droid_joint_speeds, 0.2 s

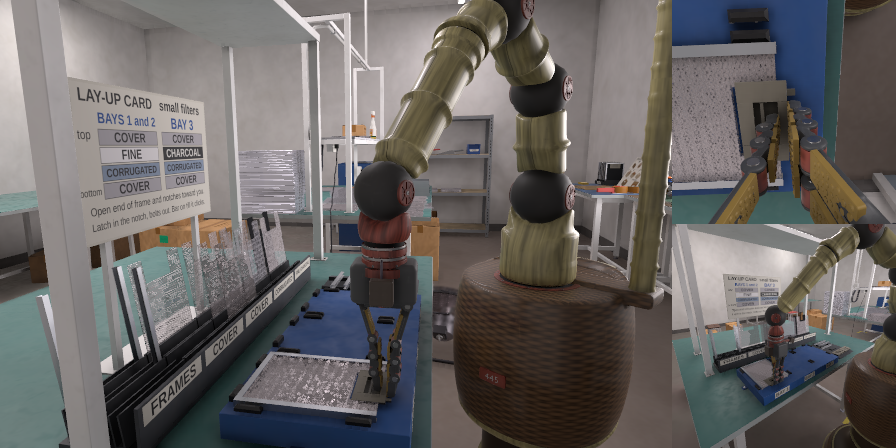R joints -4 10 37 91 1 41 -35, 566 39 814, -1 0 -100, -62 78 1, 7. Torso joints 109. Base. Camera 1003 461 1152, -63 -76 -17, -77 64 -2

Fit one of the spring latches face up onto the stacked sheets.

[0.04, 0.03, -0.01, -0.03, 0.00, 0.01, -0.04, 1.00, 0.000, 0.000, 0.000, 0.00]
